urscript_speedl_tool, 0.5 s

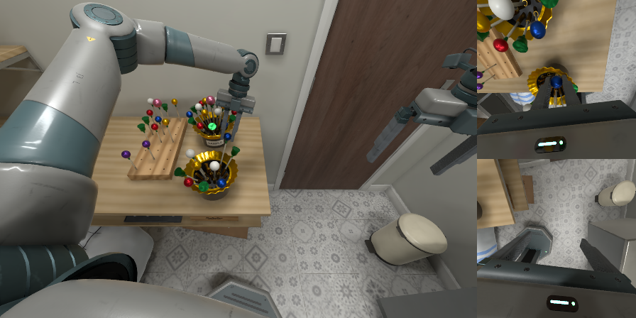R 394 318 272, 0 100 0, 96 0 -28, 128. L -44 451 517, -24 95 -22, 97 23 -7, 28. Base. Camera 643, 0 75 67, 100 0 0

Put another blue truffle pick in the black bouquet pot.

speedl(in_tool([0.000, 0.000, 0.000, 0.00, 0.00, 0.00]), a=5) # right
rq_move(0) # right
speedl(in_tool([-0.007, 0.000, 0.039, 0.00, 0.00, 0.00]), a=5) # left
rq_move(201) # left
set_base([0.000, 0.000, 0.000])
